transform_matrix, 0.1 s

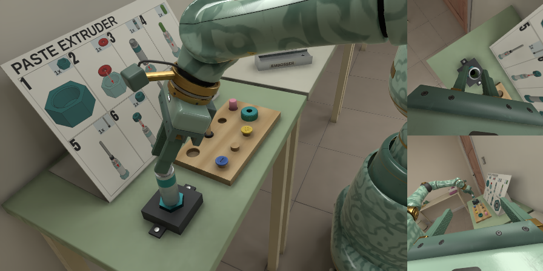R 400 -96 328, 36 93 -7, 92 -37 -16, 110. L 538 541 135, 41 26 -88, 54 -84 1, 30. Base. Camera 316 859 478, 32 -71 -63, -94 -34 -9
right matrix: 0.170 0.916 0.364 0.400 0.007 -0.371 0.929 -0.096 0.985 -0.155 -0.069 0.328; gripper: 0.110
left matrix: 0.736 0.541 0.406 0.538 0.477 -0.841 0.256 0.541 0.480 0.005 -0.877 0.135; gripper: 0.030
base: 0.000 0.000 0.000

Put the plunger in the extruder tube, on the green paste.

left matrix: 0.749 0.519 0.412 0.538 0.458 -0.855 0.245 0.532 0.479 0.005 -0.878 0.141
